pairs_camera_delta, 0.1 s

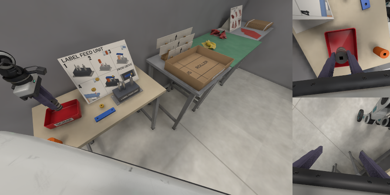R 546 82 194, 0 63 78, -97 -19 15, 128. L -500 35 527, 0 63 78, 47 69 -56, 38. Camera 545, 0 -63 -78

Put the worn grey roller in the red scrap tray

R: position x=+0 y=+0 z=+1 rotation rx=+0.0 ry=+0.0 rz=+0.1 | L: position x=-1 y=+8 z=+9 rotation rx=+0.0 ry=+0.3 rz=+0.4 grip=-10
